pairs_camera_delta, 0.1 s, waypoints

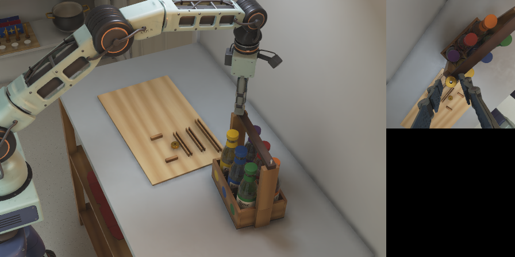R 130 -73 1606, -2 73 69, -18 67 -72, 40. Base. Camera 1309, 3 -73 -68

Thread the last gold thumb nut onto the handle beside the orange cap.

position x=-10 y=-11 z=-10 rotation rx=-0.2 ry=-0.1 rz=+0.1 | base forward=+0 left=+0 turn_left=+0.0
